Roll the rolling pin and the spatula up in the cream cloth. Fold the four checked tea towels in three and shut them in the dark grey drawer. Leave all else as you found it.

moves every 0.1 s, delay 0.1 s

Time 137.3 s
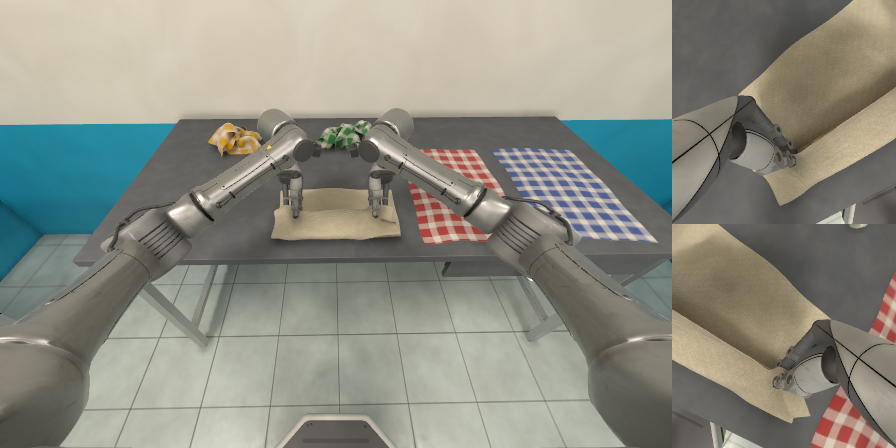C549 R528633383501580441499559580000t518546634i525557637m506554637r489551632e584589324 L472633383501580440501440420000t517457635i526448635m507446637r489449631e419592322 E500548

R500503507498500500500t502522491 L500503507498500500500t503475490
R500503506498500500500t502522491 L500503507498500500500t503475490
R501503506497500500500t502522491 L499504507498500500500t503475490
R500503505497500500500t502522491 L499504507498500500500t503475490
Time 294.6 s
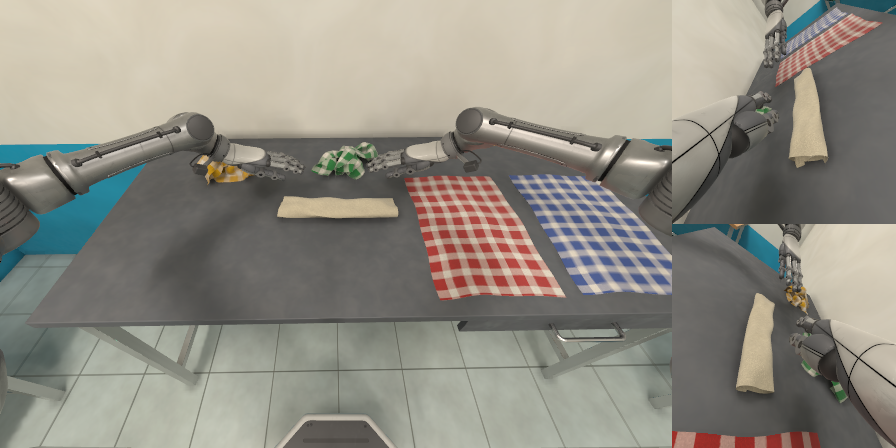C549 R549620396486599506407485534039t531605601i529655605m505666610r481656606e623555313 L451621395514599506408515464040t530396601i529345604m505335610r481344605e377561310 E500548

R501493477504516504500 L497492478503484497500
R501495476504517503500 L498496476504484496500
R498495474504516504500 L499496475505484496500
R497497474504515504500e519535473 L500497475505484497500e491510485
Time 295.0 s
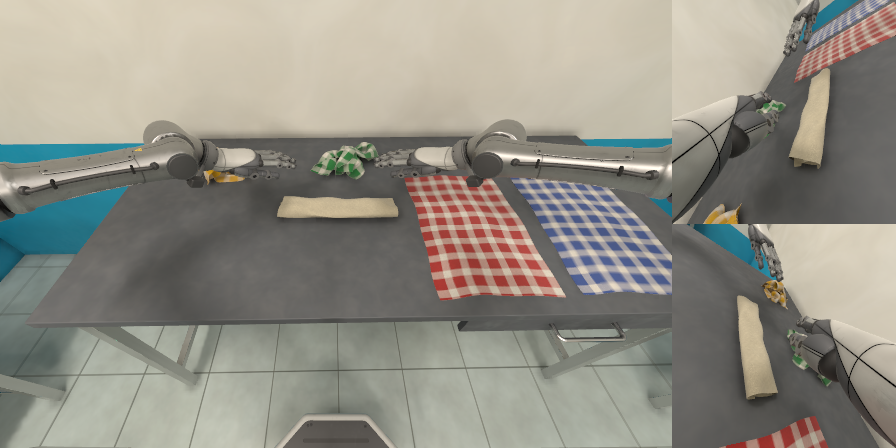C549 R549616387484598515419479554039t531605601i529655605m505666610r481656606e633547302 L450616386516598514420521444040t530396601i529345604m505335610r481344605e366556298 E500548

R499498475505516504500 L500497476504484497500e488530475
R502498478505517503500 L500497477505484496500
R501498478505517503500 L497499478505483497500
R500498479505517503500 L498498478505483497500
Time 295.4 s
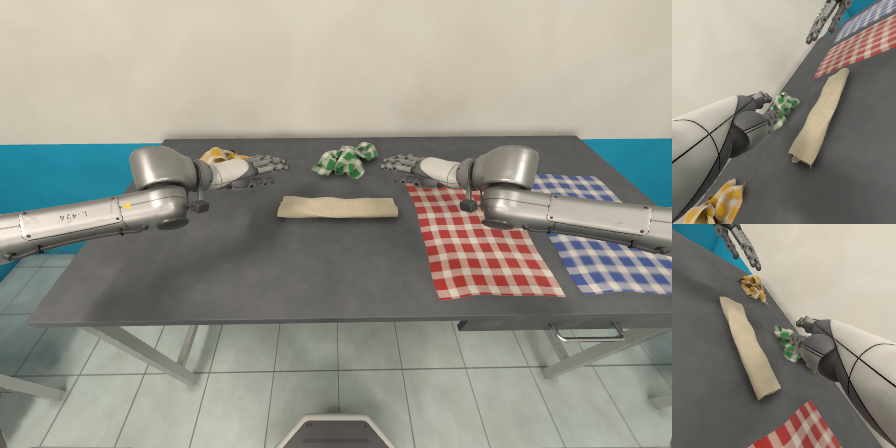C549 R548614377483595525435470570039t531605601i529655605m505666610r481656606e641563290 L450614376516596525436529429040t530396601i529345604m505335610r481344605e360567287 E500548

R501499480505517503500 L499499479504483497500
R501500481504517503500 L498499481504483498500
R501500482504518503500 L498500482505482498500
R501500483504518502500 L499500483505482498500
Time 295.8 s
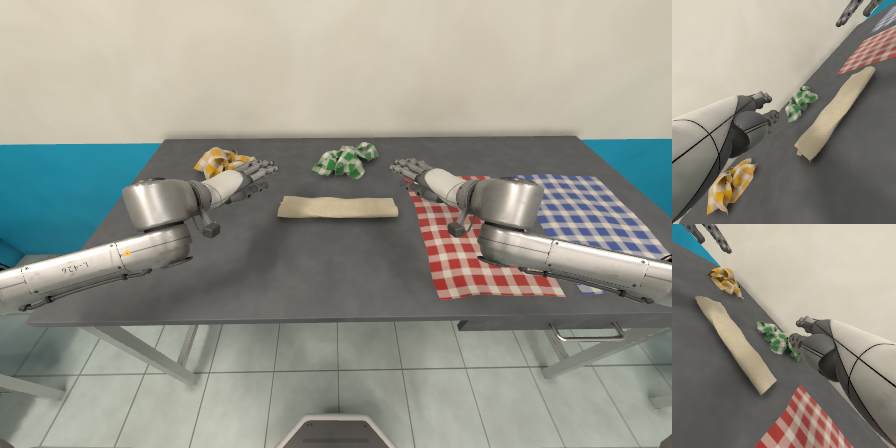C549 R548613368486592535455462581039t531605601i529655605m505666610r481656606e642578282 L450613367513593535457537418040t530396601i529345604m505335610r481344605e360582278 E500548

R501500485504517502500 L499500484504483498500
R501500487505517502500e486530498 L499501485504483498500e515530496
R501501488505518502500 L499501487504483498500
R501501489504518502500 L499501489504483498500
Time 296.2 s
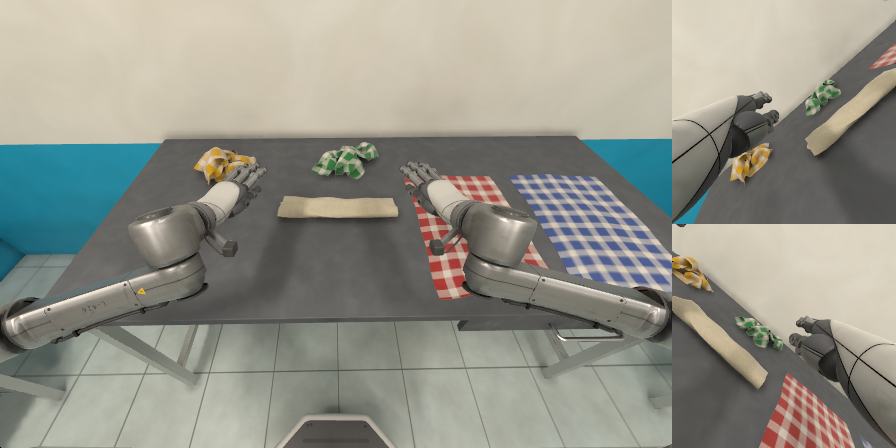C548 R548612362491589545478454586039t531605601i529655605m505666610r481656606e637592279 L449612361507589544481545413040t530396601i529345604m505335610r481344605e365596274 E500548

R501501491503516502500 L499501492503483498500
R501502495502510501500 L500501495502489500500
R501502499500504499500
hold
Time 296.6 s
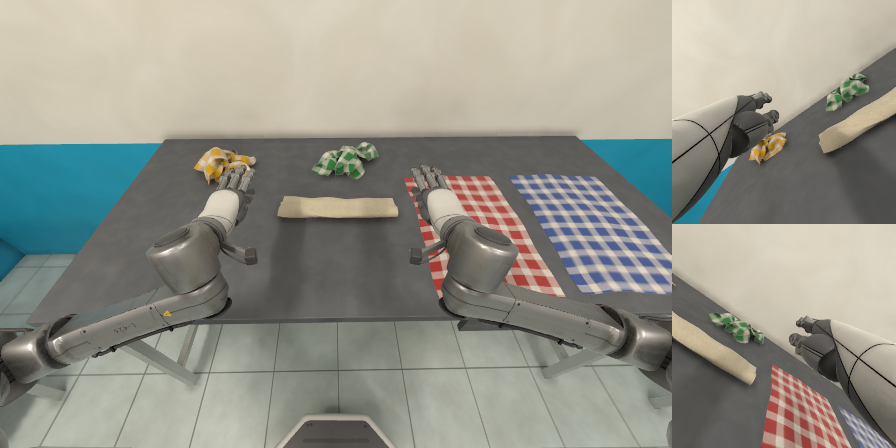C548 R548612359497586551498449586039t531605601i529655605m505666610r481656606e630603279 L449612357501586550501550414040t530396601i529345604m505335610r481344605e373607274 E500548

L499501500
R501500499500501500500
hold
hold
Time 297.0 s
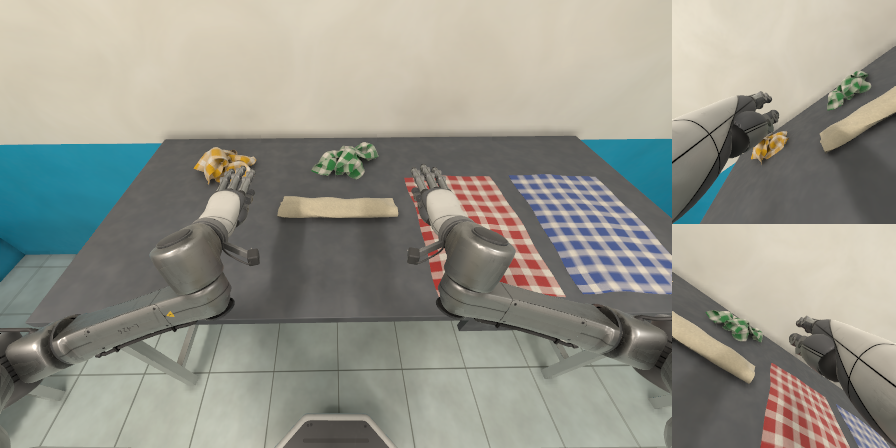C549 R549612359499586550499450586039t531605601i529655605m505666610r481656606e629604279 L449612358499587550501550413040t530396601i529345604m505335610r481344605e373608274 E500548

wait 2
Lt499502502i499502502
Lt495522520i498511512m500507507r500502502
Lt487558534i498520519m501524518r503512511
Lt482592530i497535525m502536520r506527520
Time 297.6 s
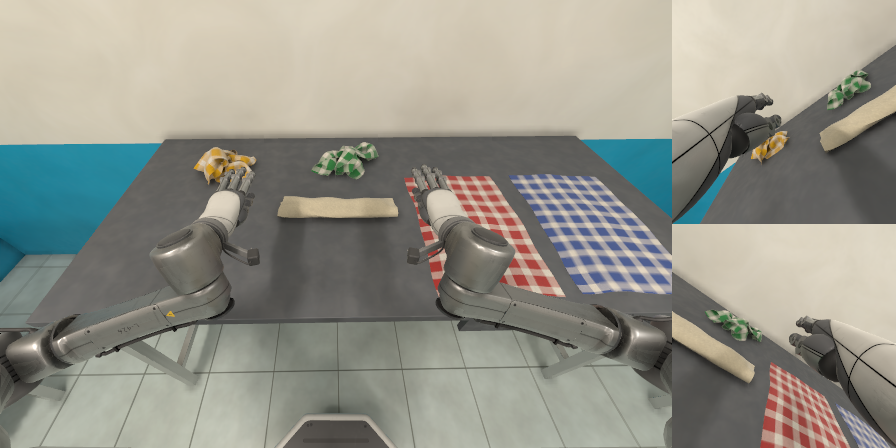C548 R549612359499586550499450586039t531605601i529655605m505666610r481656606e629604279 L449612358499587550501550413047t527409614i528352612m505340615r481346607e373608274 E500548

Lt484589512i498527517m501538515r506534520
Li498521510m501525508r504522511
Lt496527495m500515503r502516506
hold
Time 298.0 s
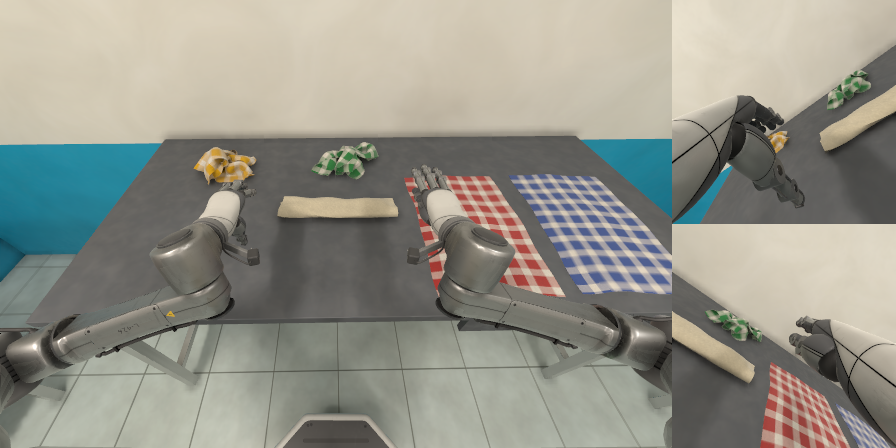C548 R549612359499586550499450586039t531605601i529655605m505666610r481656606e629604279 L449612358499587550501550413104t509505635i525385634m507382635r488380629e373608274 E500548

hold
Rt499497503i500498502
Rt494477520i499489511m500493507r501498502
Rt487441535i497475522m501476518r503489510
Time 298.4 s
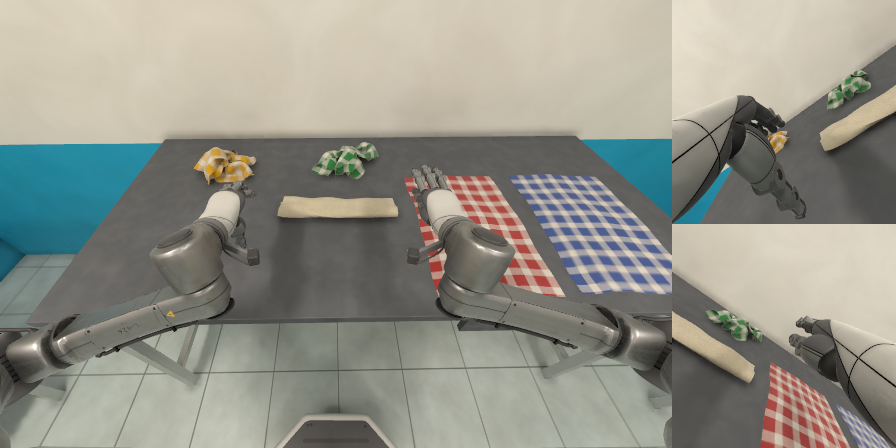C548 R549612359499586550499450586040t530603603i529653606m505665611r481656606e629604279 L449612358499587550501550413104t509510633i525388635m506387635r489387631e373608274 E500548

Rt482408530i497466524m502461521r505478517
Rt484411511i498475515m502460515r506467520
Rt491443498i498482508m501475507r504472514
Rt496474495m500487502r502481507
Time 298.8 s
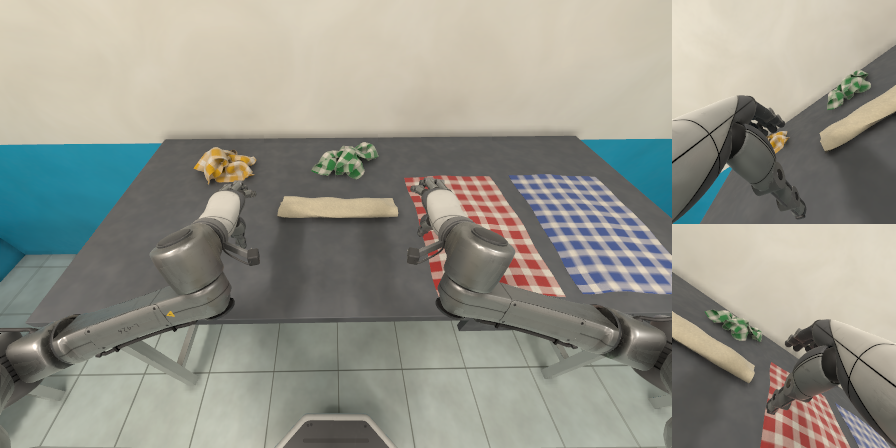C548 R549612359499586550499450586098t511505637i526619632m507621634r487626627e629604279 L449612358499587550501550413104t509510633i525388635m506387635r489387631e373608274 E500548

Rr501491503
hold
B499498500
B497492500
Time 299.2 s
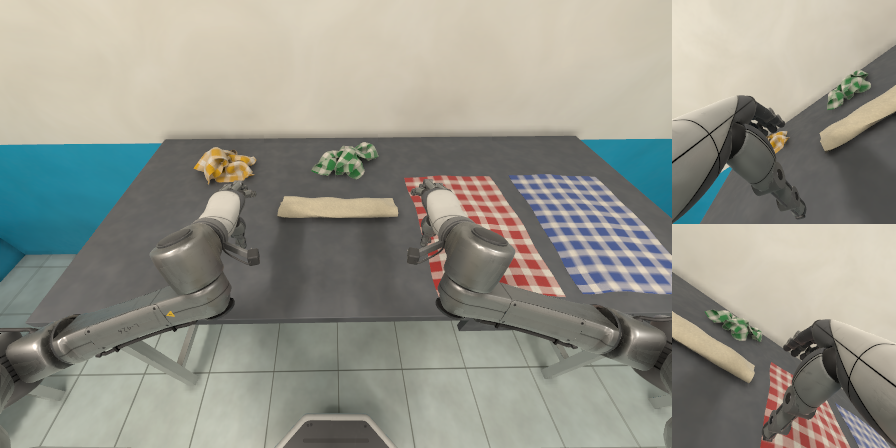C549 R549612359499586550499450586104t509490633i524613634m507613635r489613631e629604279 L449612358499587550501550413104t509510633i525388635m506387635r489387631e373608274 E500548

R500499499 L500499499 B493484500
B490475500
B486467501
B483459501
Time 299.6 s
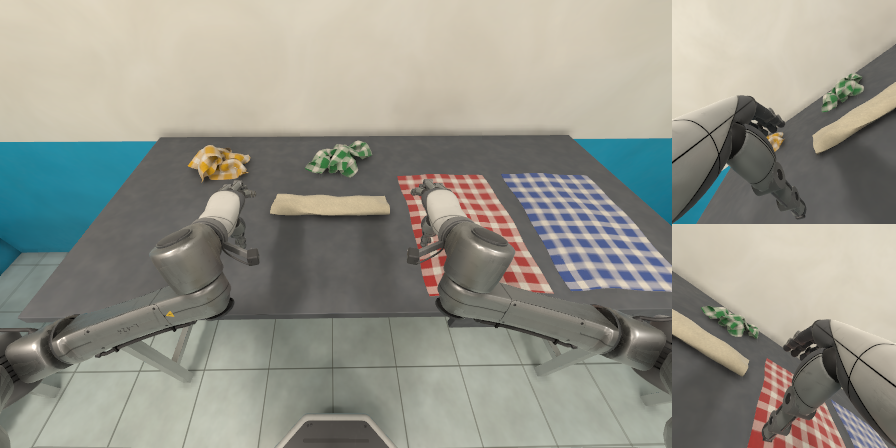C549 R549612359499586550499450586104t509490633i524613634m507613635r489613632e628604280 L449613357499587550501550413104t509510633i525388635m506387635r489387631e372608275 E500548

B481453500
B479448500
B476443501
B475439501
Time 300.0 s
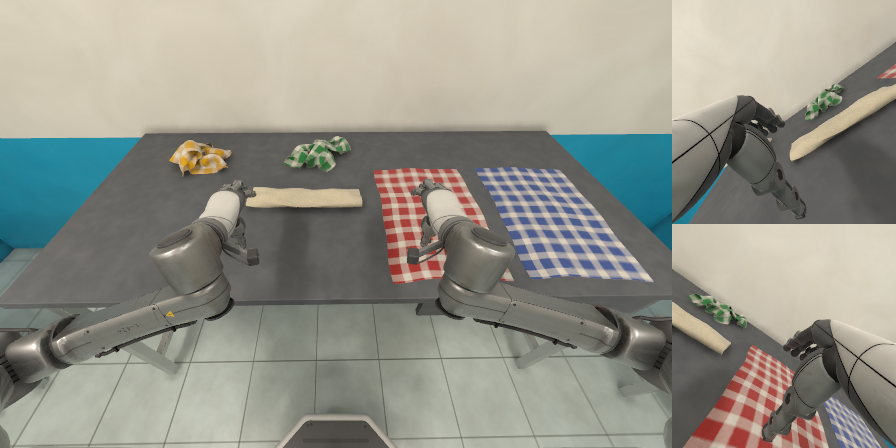C549 R549612359499586550499450586104t509490633i524613634m507613635r489613632e626604280 L449613358499587550501550413104t509510633i525388635m506387635r489387631e370608275 E500548

B474437501
B473436501
B473436501
B474437500
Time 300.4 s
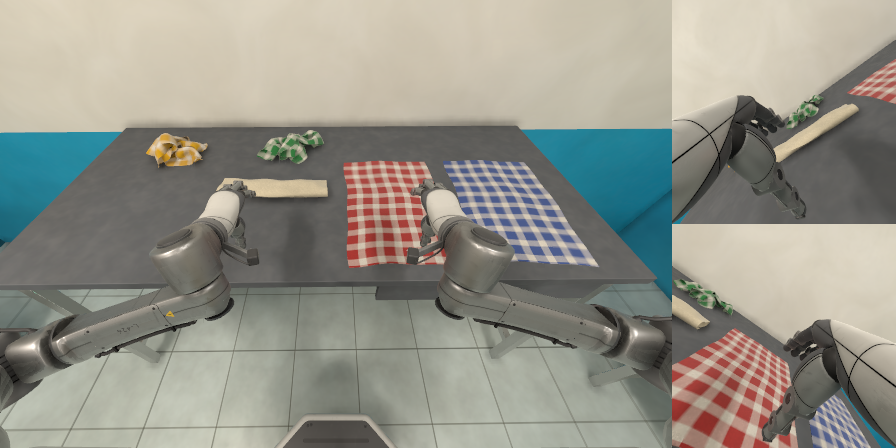C548 R549612359499586550499450586104t509490633i524613634m507613635r489613632e625604281 L449612358499587550501550413104t509510633i525388635m506387635r489387631e369608275 E500548

B475439500
B477444501
B479448501
L499500499500500499500 B481454500
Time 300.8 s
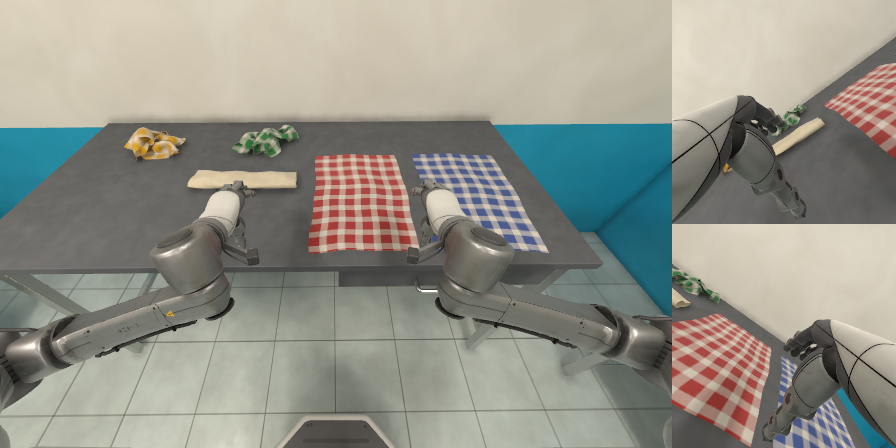C548 R549612359499586550499450586104t509490633i524613634m507613635r489613632e626604281 L448612358499587550501550413104t509510633i525388635m506387635r489387631e369608276 E500548

B484460500
B486467500
B490475501
B493484500
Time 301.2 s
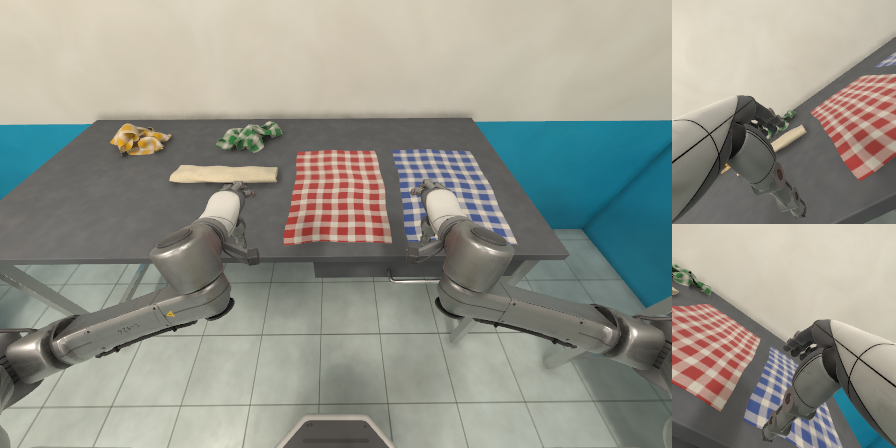C548 R548612359499586550499450586104t509490633i524613634m507613635r489613632e627604281 L449612358499587550501550413104t509510633i525388635m506387635r489387631e371608275 E500548

L497500500
hold
hold
hold
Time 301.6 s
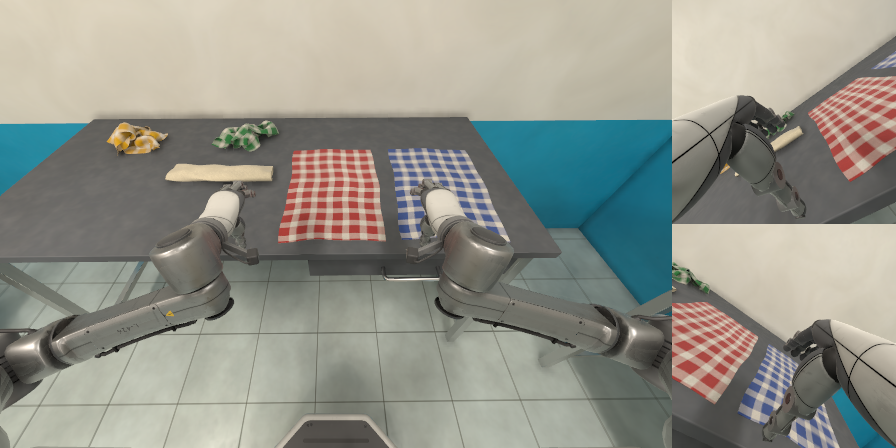C548 R549612359499586550499450586104t509490633i524613634m507613635r489613632e629604280 L449613358500587550501550413104t509510633i525388635m506387635r489387631e373608274 E500548

hold
R495507499501500500500t500501500i500498501m500498500r500498500 L507506499501500500500t500498501i500502501m500502500r500502500
R487516500502500500500t500503501i500497501 L513516500502500500500t501496501i500504501
R481524502503500500500t500504501i500496501r500497500 L518524502503500500500t500497501i500502501m500500501r500504500
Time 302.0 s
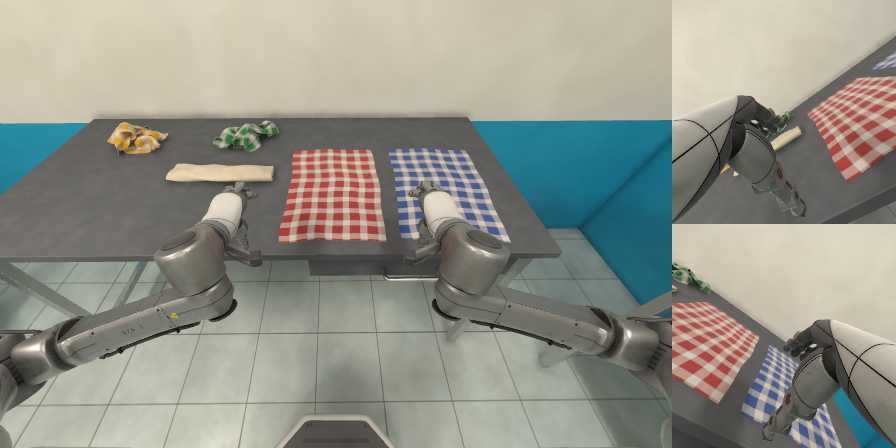C548 R547614359499586551499449586104t509491633i524612635m507612635r489612632e628605280 L450615358500586550501550414104t509510633i525389635m506388635r489388631e374609274 E500548

R477529502m500498500r500499500e479522500 L521528502503500500500t500493502i500503501m500501501r500505500
R475532502502500500500r500497500e477522501 L524531502503500500500t500501500i500501500m500502500r500501500e521520499
R475533502503500500500t500507501i500496501m500497500r500496500e477521499 L525532502t500500499i500503499m500504499r500502500
R477533501503500500500t500501500i500498500m500497501r500498500e478520497 L523532501502501500500t500499499i500500499m500504499r500503500
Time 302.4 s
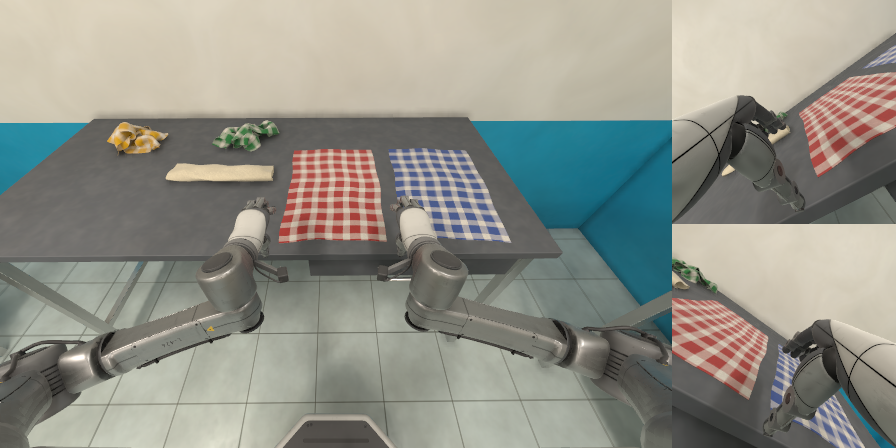C548 R537627360499584554499446584098t509495634i524608636m507610635r489609631e619615279 L460627359499584554501554416098t509506634i524394637m506390636r489391631e382618273 E500548

R479532501502500500500t499500500m500498500r500497500e480517497 L520531501503501500500t501497500i500500499m500505500r500505500
R484528500502500500500t499506501i500497501m500497501e485514496 L515527501503500500500t501496500i500503500m500506501r500504500
R490523500502500500500t500500499i501499500m500497500e490510495 L510523500502500500500t501496500m500504500
R495519499t500500499i501498499m500497500r500499500e495506495 L505519499t500499500i501500500m500501500
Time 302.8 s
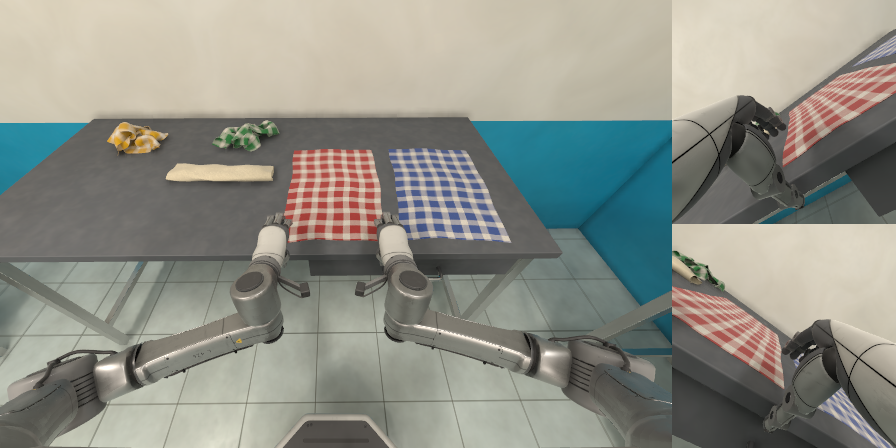C549 R529640361500582557499443582089t510500635i524605636m507606636r489605631e611622278 L468640360499582557501557418089t510502634i524396636m506397636r489397631e390625271 E500548

R499515500t499497499i500502499m500500499e498503496 L501516499t500492501i500504501m500503500
R500513499t500509501i499496501m500496500e499503496 L500513499t500499500i500502500m500501500
R500512499t499500500i500499500m500499500e499502497 L500511499t500495500m500502500
R500509499t500506500i500495500m500498500e500502498 L500509500t500488500i500505500m500503500
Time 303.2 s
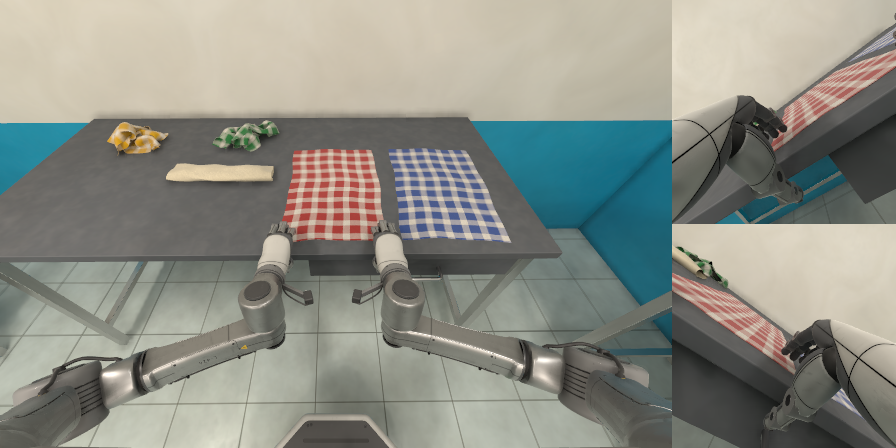C548 R528647361500582557499443582084t511502635i524602636m506603635r489605631e609625276 L469647360499582557500557418082t511497634i525399636m506399635r489397631e392627269 E500548

R500507499t499496499i500502499m500502500e500501499 L500506500t500503500i500499500m500499500
L500503499i500498499
Ri500501500 L500503499500500500500m500498500
hold
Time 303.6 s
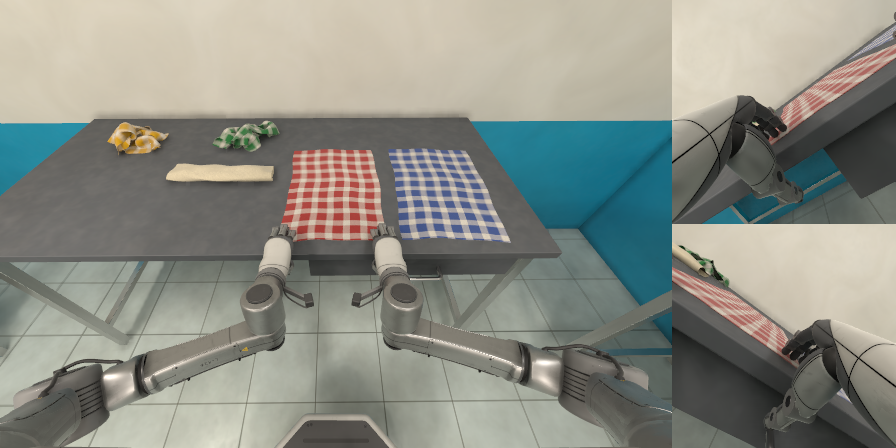C548 R528650361500582558499442582089t510499634i525605635m506605635r489605631e609625275 L469649361499582558500558418085t511498634i525397635m506398635r489397631e392627268 E500548

Rm500499500
R500500500500500500500i500497500m500498500r500499500 Li500503500m500502500r500502500
R500500499501500500500t500501500m500499500r500496500 L499500499501500500500m500501500r500503500
R500501498503500500500t500508501i500494501m500497500r500494500 L500500497503500500500t500497500i500505501m500502500r500506500
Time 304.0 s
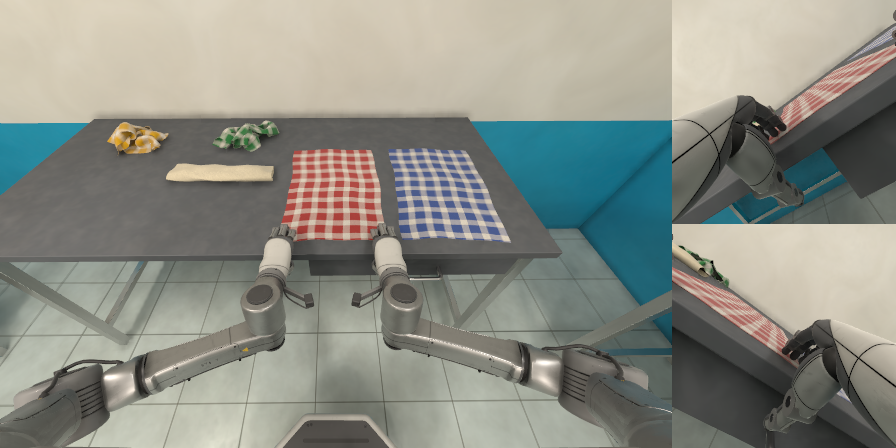C548 R528650362500581558499442581090t510499634i525604635m506605635r489604631e609625275 L469649361499581558501558419087t510500634i525397635m506397635r489398631e392628268 E500548

R500500496504500500500t500502500i500496501r500498500 L500500496503500500500t500501500r500501500
R500500495504500500500t500502499i500494500m500495500r500497500 L500500496503500500500t500498499i500506500m500505500r500503500
R500500495503500500500t500500499i500495500m500495500 L499500496504500500500t500498499i500506500m500505500
R500500495503500500500t501503500i500495500m500495500r500496500 L500500495504500500500i500506500m500505500r500504500
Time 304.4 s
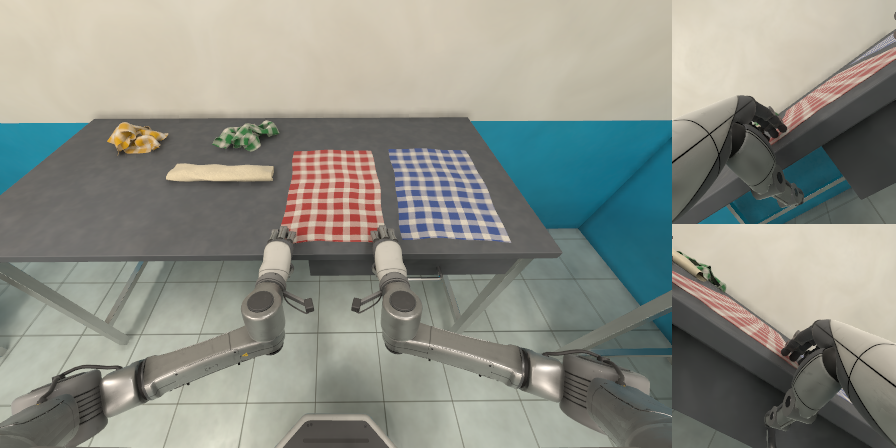C548 R528650360500578563500437578082t511503634i525601635m506601635r489599631e609626273 L469649360499578562501562422082t511498634i525401635m506400635r489402631e392628266 E500548

R500500495504500500500t501504500i500494500m500495500r500497500 L500500495504500500500t501495500i500505500m500505500r500503500
R500500496504500500500t501505500i500494500m500495500r500496500 L500500496504500500500i500503500m500501500r500504500
R500500496504500500500t501504500i500494500m500495500r500497500 L500500496504500500500t501489500i500507500m500503500r500505500
R500500496504500500500t501505500i500494500m500495500r500496500 L500500496504500500500t500498500i500504500r500502500
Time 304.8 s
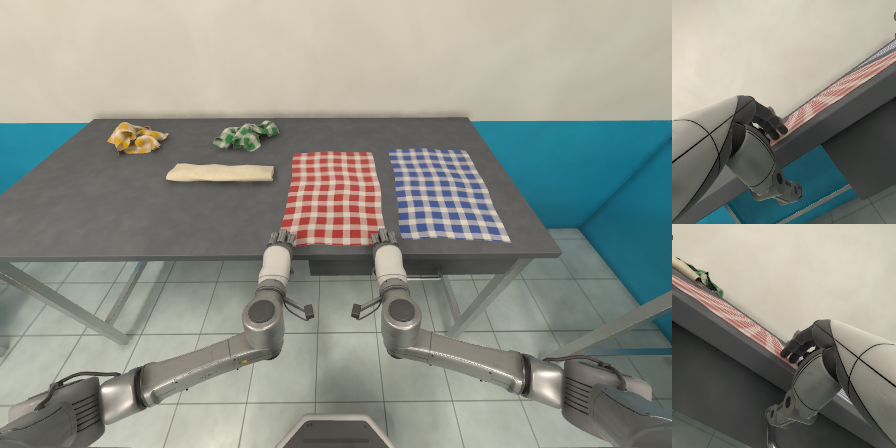C548 R528650359500574567500433574073t512507634i525596635m506597635r489595631e609627271 L469649358499574567501567426073t511493634i525404635m506404635r489407631e392629264 E500548

R501499496504500500500i500494500m500495500r500496500 L500499496504500500500t501497500i500506500m500505500r500503500
R501499496503500500500t501504500i500493500m500495500r500496500 L500499497503500500500t501497500i500506500m500505500r500504500
R500499497503500500500t501503500m500495500r500497500 L500499497503501500500t501495500i500506500m500505500
R500500497504500500500t501504500i500494500m500495500r500496500 L500500496504501500500t501496500i500506500m500505500r500504500
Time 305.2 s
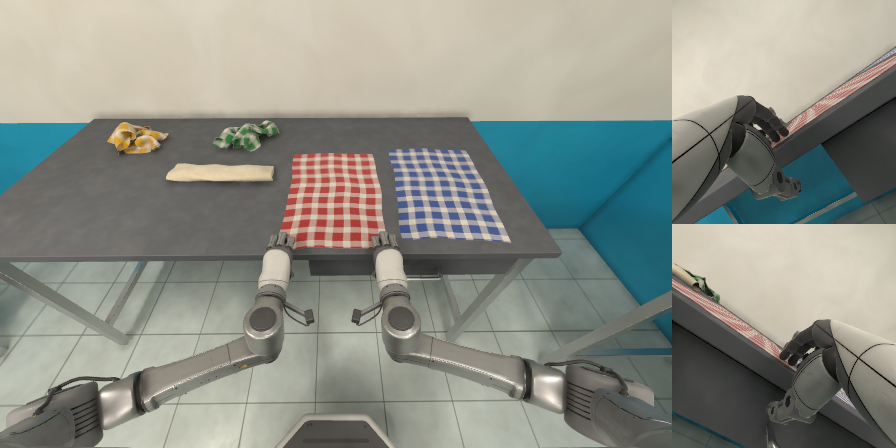C548 R528649358500570571500429570063t512512634i525591635m506592635r489590631e609628269 L469649357499570571501571430062t512487634i525410635m506409635r489411631e392630262 E500548

R500500496504500500500t501504500m500495500 L500500496504500500500t501496500m500505500r500503500
R500499496504500500500t501504500i500494500m500495500r500496500 L500499496504500500500t501496500i500505500m500505500r500504500
R500499497504500500500t501503500m500495500r500497500 L500499497504500500500i500505500m500505500
R500499497504500500500t501503500i500495500m500495500r500496500 L500500497504500500500t500497500i500505500m500505500r500504500
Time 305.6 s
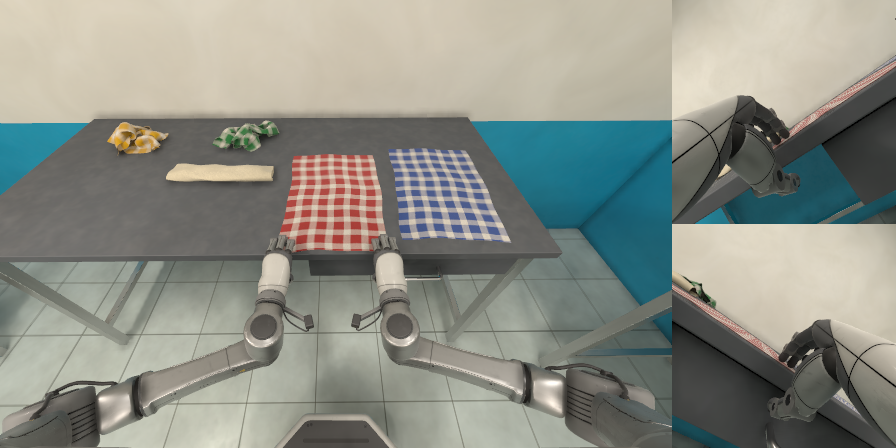C548 R528649357500566575500425566054t513517634i525587635m506587635r489585631e609628268 L469649356500566575500575434052t513482634i525414635m506414635r489416631e392630260 E500548

R500499496504500500500t501503500i500495500m500495500r500496500 L500499497504500500500t500497500i500505500m500505500
R500499496504500500500t501503500i500495500m500495500r500496500 L500499497504500500500t500497500i500505500m500505500r500504500
R500499497504500500500t500503500i500496500m500495500r500497500 L500499497504500500500t500497500i500505500m500505500r500503500
R500499497503500500500t500503500i500496500m500495500r500496500 L500499497503500500500t500497500i500504500m500505500r500504500
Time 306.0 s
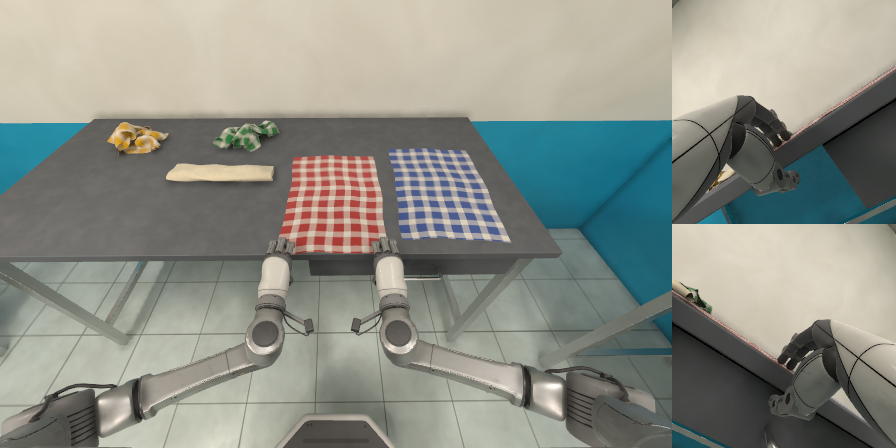C548 R528648356500561579500421561046t514520634i525582635m507583635r489581631e609629267 L469648355499561579500579439045t514479634i525418635m506418636r489420631e392630259 E500548

R500499497503500500500t500503500i500496500m500495500 L500499497503500500500t500497500i500505500m500505499r500503500
R500499497504500500500t500503500i500496500m500494499r500496500 L500499497504500500500t500497500i500505500m500506499r500504500
R500499497504499500500t500503500i500495500m500494499r500497500 L500499497504500500500t500497500i500505500m500505500
R500498497504499500500t500503500i500495500m500494499r500496500 L500499497504500500500t500497500i500505500m500505500r500504500
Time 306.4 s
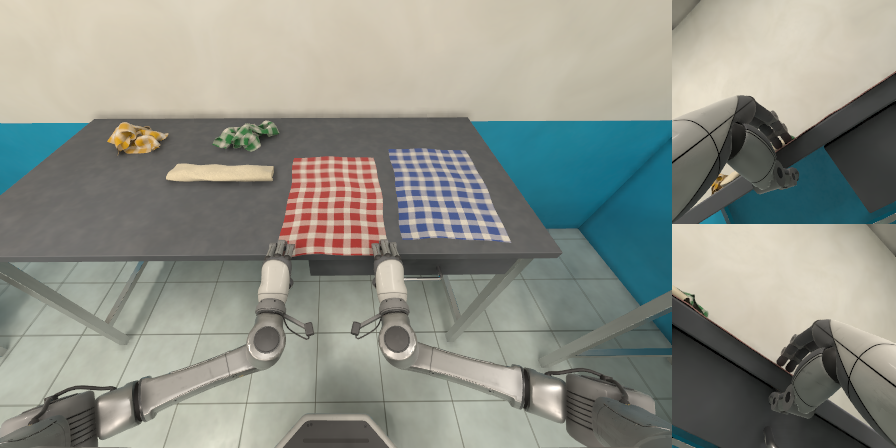C548 R528648355500557582500418557039t514524634i525579635m507579636r489576631e609629266 L469648354499556583500583444037t514475634i525423636m506423635r489425631e392630259 E500548

R501498497504500500500t500503500i500495500m500495500r500496500e501499503 L500499497504500500500t500497500i500506500m500505500
R500498497504500501500t500503500i500495500m500495500r500496500 L500498497504500500500t500497501i500506500m500506500r500504500
R500498498504500500500t500503500i500495500m500495500r500497500 L500498497504500500500t500497500i499506499m500506499
R500498498504500500500t500503501i500494500m500494500r499496500 L499499497504500500500t501496500i499506499m500506499r500504500e499498503
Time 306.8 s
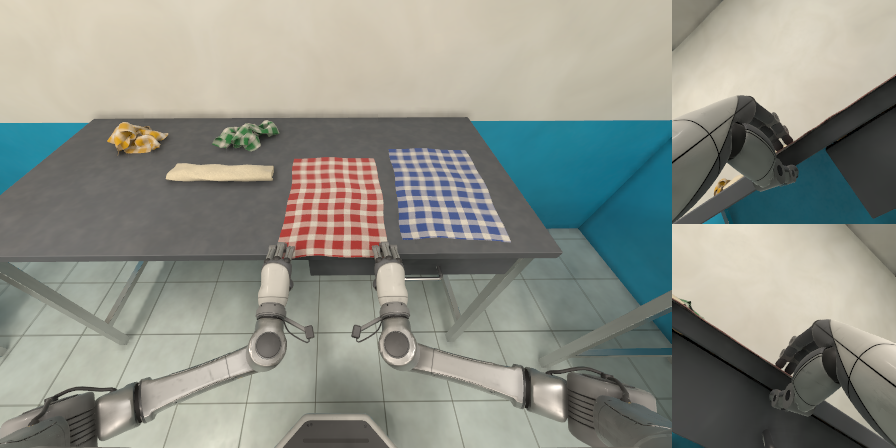C548 R528647354499552586500414552030t515527634i525573636m507574636r489571631e609628267 L469647353499551586500586449029t515472634i525427636m506427636r489429631e392630258 E500548

R500498497504500500500t501503501i500494500m500494500 L499499498504500500500t501495500i500505500
R500499498504500500500t501504500 L500499498503500500500m500504500
R500500499m500498499r500498500 L500499499502500500500t500499500i500502500m500501500r500502500
R500500499t501509498i499493498m500496498r500494500 L500500499t501492498i499507498m500504499r500506500
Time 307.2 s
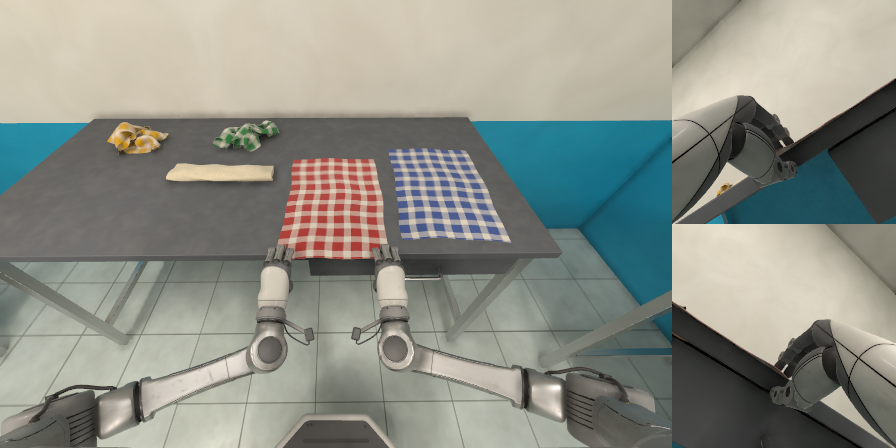C548 R528646353499547589500411547021t515531634i525569636m507569636r488568631e609629267 L469646353500547588500588453020t516467634i525431636m506431636r489432631e392630259 E500548

Rt500503500i500498499m500498499r501500500 Lt500499500i499504499m500502499r500501500
Rt500504499i499494498m500497499r500498500 Lt500494498i499507498m500503499r500503500
Rt500508498i499491498m500496499r500496500 Lt500490497i499509497m500504498r500504500
Rt500498501i500499500m500499500r500502500 Lt500502501i500501500m500501500r500498500
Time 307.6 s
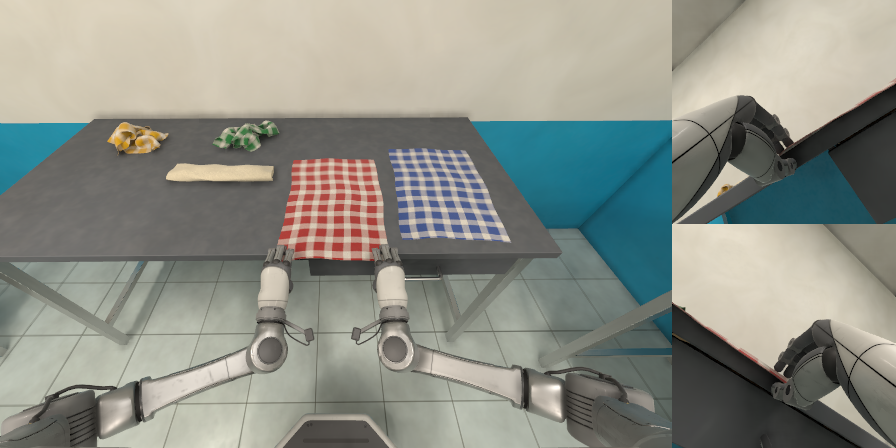C548 R528646353499546589500411546014t516537633i525568635m507568635r489565632e609629267 L469646353499546589500589454013t517462633i525433636m506432635r489435632e391630259 E500548

Rt499496501i500499500 Lm500501500r499497499
Lr499496499
Rm499499500 Li500502499m500501500r500499500
Ri499498499m499498500
Lm500502500
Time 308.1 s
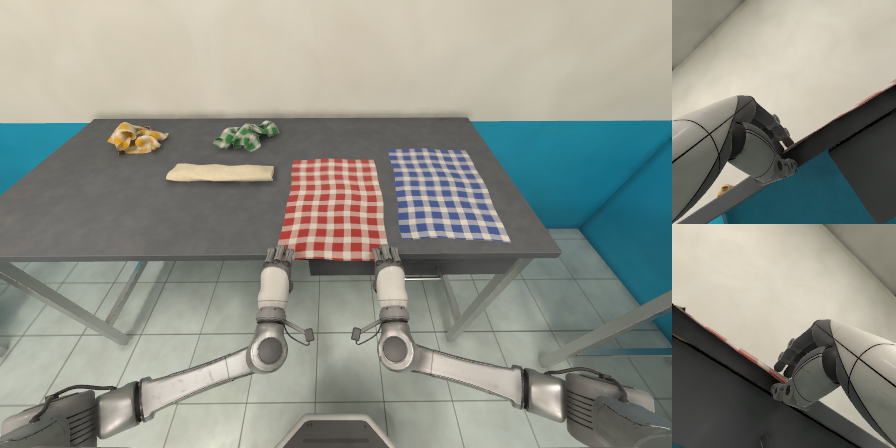C548 R528646353499546589500411546017t516535634i525568636m507568635r489567631e609629267 L469646353500546589500589454017t516465634i525432636m506432635r488432631e391630259 E500548

Ri499497499
Rt500501501i500497500m500496500r500497500 L500500500t500498500i500503500m500503500r500502500
R500499499t500502499i500498499m500498499r500495500 L500498499t500497499i499502499m500502499r500504500
R500497499t501508498i500495499m500496499r500494500 L500497499t501491498i499505499m500503499r500505500
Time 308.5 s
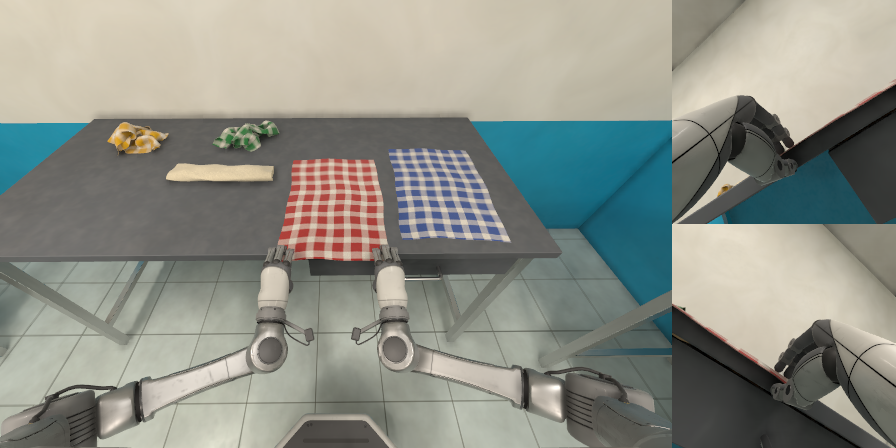C548 R528646353499546589500411546016t516535635i525567636m506567636r489566632e609629267 L469646353499546589500589454016t516464634i525432636m506433636r489434631e392630259 E500548

R501496498t500503500i500496500m500499499r500498500 L500496498t500497500i500504500m500504499r500502500
R501495498t500501501i500496500r500497500 L500494498t500498501m500505500r500504500
R500495498t500501501i500496500r500494500 L500494498t500499501i500504500m500504500r500505500
R499495498t501503500i500495500 L500496498t500497500i500505500m500504500r500505500
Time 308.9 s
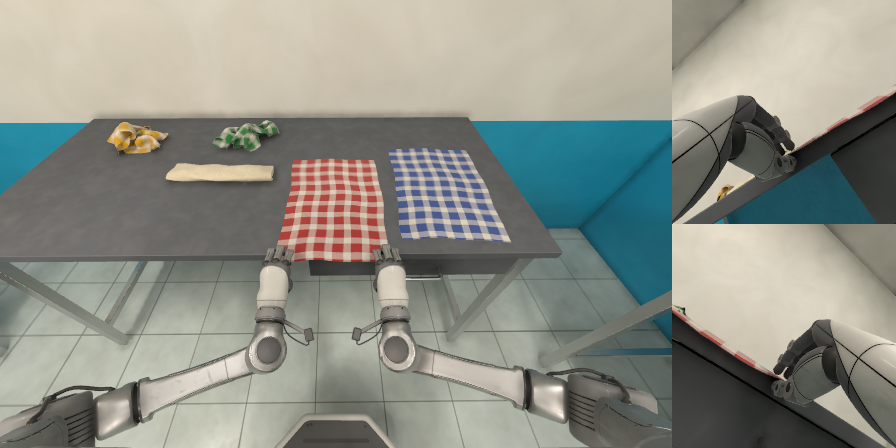C548 R529645353499547588500412547009t517539634i525563635m506566635r489561632e609628266 L469644352499547588500588453007t517460634i525437636m506437635r489439631e391630259 E500548

Rt501504500i500496500r500494500 Lt501496500i500505500m500505500r500505500
Rt501504500i500495500r500494500 Lt501496500i500505500m500505500r500505500
Rt501504500i500495500 Lt501496500i500506500m500505500r500505500
Rt501504500i500494500 Lt501495500i500507499m500505500r500504500
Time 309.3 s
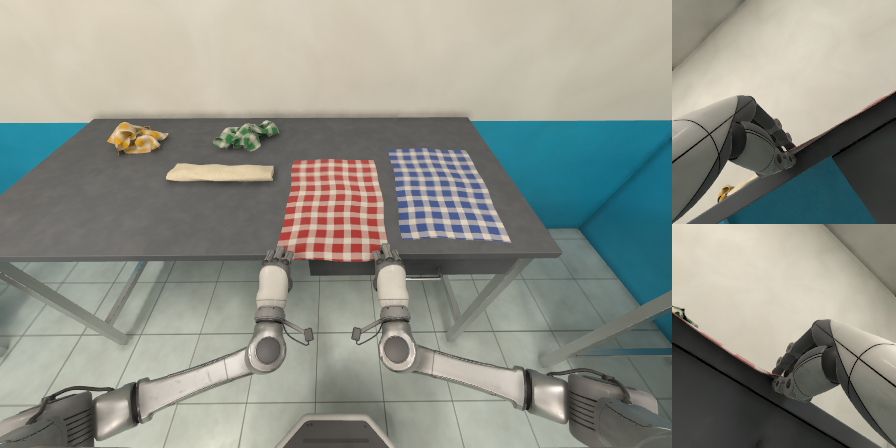C548 R528644352499547588500412547003t517543634i525558636m506566635r489553632e609628266 L469644352499547588500588453000t517457635i525441636m507443636r489445632e391630259 E500548

Rt501505500i500493499 Lt501493499i499507498m500506499
Rt501506500 Lt501490497i498507498m500503498
Rt501505498i498495498m500499500r500503500 Lt502482494i497511496m499506497
Rt502514495i497491497m500496499r500502500 Lt503474490i496516494m499508496
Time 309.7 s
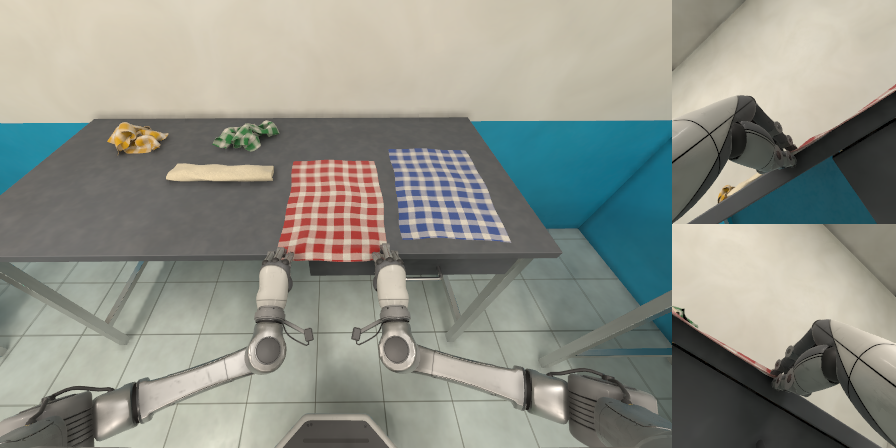C548 R528644352499547588500412547000t517545636i527555636m506566635r489551632e609628266 L469644352499547588500589453000t517457636i526443636m507444636r489448632e391630259 E500548

Rt502521491i496486494m500494498 Lt503473489
Rt503524490i496484494m500494498 Lt503474490
Rt503523490 Lt503474489i494514494m499508496
Rt502521491 Lt503474489i494514494
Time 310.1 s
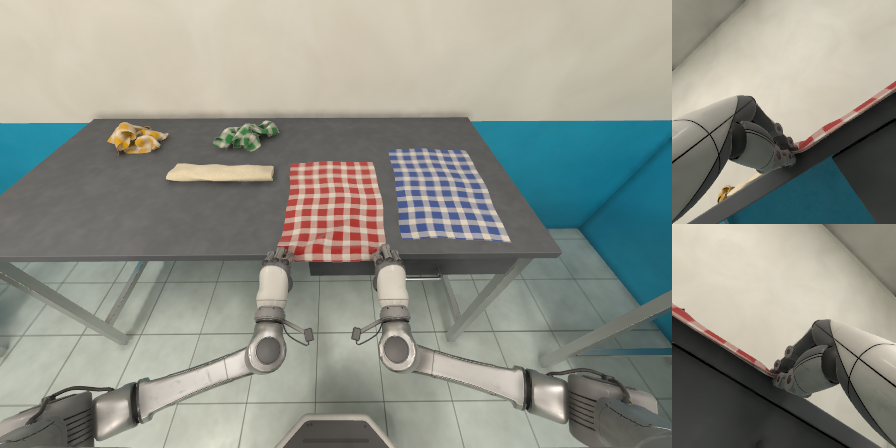C548 R528644352499547588500412547000t518548634i529554636m506560634r489553632e609628266 L469644352500547589500589453000t517456635i527446636m507444636r489448632e391630259 E500548

Rt502520491i492487494r500499500 Lt503475490
Rt502520491 Lt503475490m500508496
Rt502520491 Lt503475490
Rt502519492 Lt503475490
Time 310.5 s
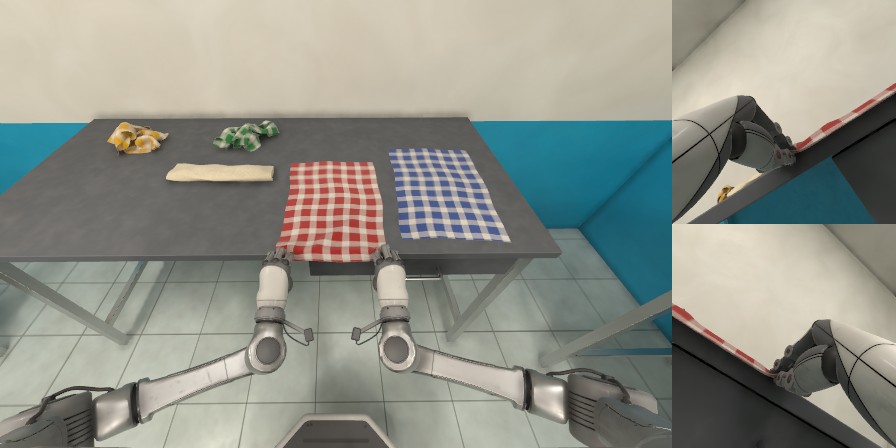C548 R528644353499547588500412547000t519550633i528555636m506560633r489552632e609628266 L469644352500547589500589453000t518454635i525444636m506445636r489449632e391630259 E500548

R501498497499500500500t502518492i493485494 L500498498499499500500t503476490
R501493492497500500500t502518492 L500494493497499500500t503476490
R501488488495500500500t502518492 L500488488495500500500t503476490
R500485485494500500500t502519492m500498499 L500484484494500500500t503476490
